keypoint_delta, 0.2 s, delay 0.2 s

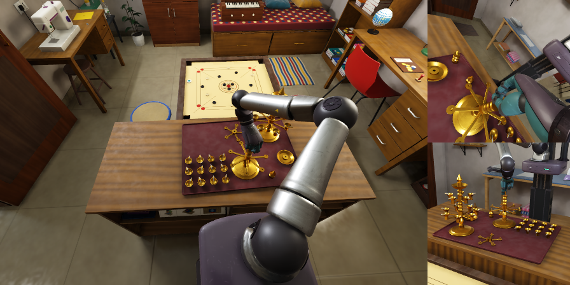R 178 726 489, 1 100 0, 48 -1 -88, 0, tips 26 51 118, 23 56 125, 8 58 125, -10 43 56, -22 42 51. Base. Head -6 54. Camera 1713, 0 81 58, 100 0 0

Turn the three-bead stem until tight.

R495502502509500503485501499t493514493i498484493m497481491r500500500l501500500 B500500501 E500500
